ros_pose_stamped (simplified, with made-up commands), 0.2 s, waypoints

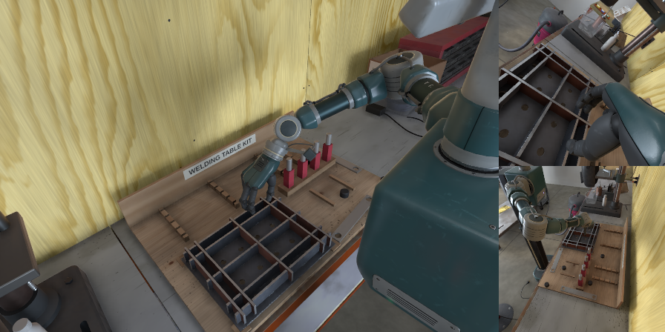R 460 -50 138, 0 8 -100, 7 99 8, 53, tips 15 13 125, 24 81 126, 7 81 126, -10 40 66, -22 40 59. Base. Camera 25 371 749, 58 -53 -62, -70 -71 -6
pose: {position: {x: 0.4601, y: -0.0503, z: 0.1384}, orientation: {x: 0.034, y: 0.999, z: 0.042, w: 0.000}}
gripper: {position: 0.0535}
thumb: {thumb_x: 0.0150, thumb_y: 0.0128, thumb_z: 0.1247}
index: {index_x: 0.0240, index_y: 0.0813, index_z: 0.1256}
middle: {middle_x: 0.0066, middle_y: 0.0812, middle_z: 0.1257}
ring: {ring_x: -0.0099, ring_y: 0.0401, ring_z: 0.0661}
little: {little_x: -0.0217, little_y: 0.0395, little_z: 0.0594}
base: {forward: 0.0000, left: 0.0000, turn_left: 0.000}

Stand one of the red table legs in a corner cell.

pose: {position: {x: 0.4738, y: -0.0986, z: 0.1513}, orientation: {x: 0.030, y: 0.998, z: 0.055, w: 0.000}}
gripper: {position: 0.0573}
thumb: {thumb_x: 0.0150, thumb_y: 0.0105, thumb_z: 0.1246}
index: {index_x: 0.0240, index_y: 0.0834, index_z: 0.1255}
middle: {middle_x: 0.0066, middle_y: 0.0829, middle_z: 0.1256}
ring: {ring_x: -0.0099, ring_y: 0.0401, ring_z: 0.0655}
little: {little_x: -0.0219, little_y: 0.0397, little_z: 0.0589}
